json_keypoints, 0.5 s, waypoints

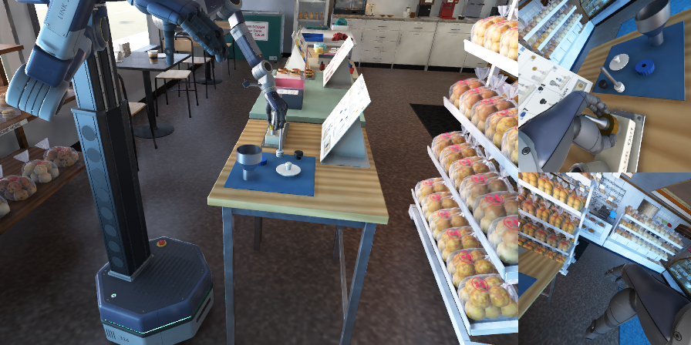R 493 -359 1322, 17 21 -96, 98 8 19, 96, tips 15 -12 123, 21 106 124, 4 106 125, -13 107 122, -28 104 102. L 440 373 906, 0 0 -100, -82 57 0, 36, tips 16 -21 125, 23 -72 125, 6 -72 126, -10 -41 57, -22 -41 52. Base. Camera 849 -998 1460, -28 83 -48, 94 34 2
{"right": {"points": [472.8, -384.7, 1437.7, 436.1, -363.6, 1311.3, 549.8, -354.9, 1333.1], "thumb": [14.9, -12.1, 123.1], "index": [21.1, 105.7, 124.2], "middle": [3.9, 106.3, 125.3], "ring": [-12.5, 106.7, 121.6], "little": [-28.1, 104.4, 102.2]}, "left": {"points": [440.0, 372.8, 1025.9, 417.3, 389.2, 905.9, 463.3, 357.1, 905.9], "thumb": [15.8, -20.7, 124.5], "index": [23.5, -71.6, 125.4], "middle": [5.5, -71.9, 125.6], "ring": [-9.9, -41.2, 57.3], "little": [-21.8, -41.5, 52.0]}, "base": [0.0, 0.0, 0.000]}

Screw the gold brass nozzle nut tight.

{"right": {"points": [471.9, -384.3, 1438.1, 435.2, -363.3, 1311.7, 548.8, -354.6, 1333.4], "thumb": [14.9, -12.0, 123.1]}, "left": {"points": [440.4, 374.5, 1025.9, 441.3, 394.9, 905.9, 439.8, 353.7, 906.0], "thumb": [15.8, -41.6, 118.5], "index": [22.7, -60.6, 123.4], "middle": [6.4, -60.2, 122.3], "ring": [-9.9, -42.0, 56.2], "little": [-21.7, -41.8, 51.2]}, "base": [0.1, 0.0, 0.000]}
